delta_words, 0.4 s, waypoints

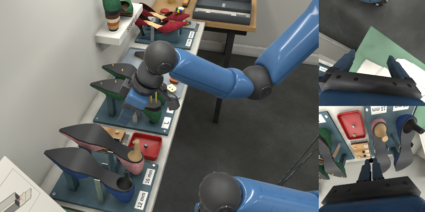R -86 583 612, -42 90 7, -18 0 -98, 10. L 115 708 314, 0 100 0, 15 0 -99, 94. Camera 761, 1 66 75, 100 -1 0

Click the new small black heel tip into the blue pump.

R right 6 up 7 near 92 cw 2 close 10 L right 0
